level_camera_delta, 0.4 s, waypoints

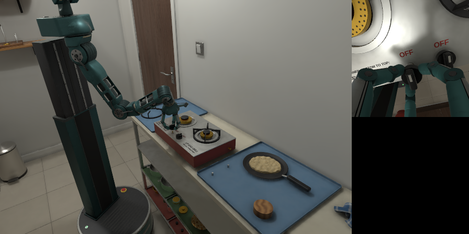R -65 662 1172, 1 100 0, -27 1 -96, 27, tips 0 -20 151, 20 12 151, -20 12 151. Base. Camera 789, -3 46 89, 100 7 0

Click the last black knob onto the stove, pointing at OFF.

R500505500501498500485t500533478i460477467m541476465 B500500500
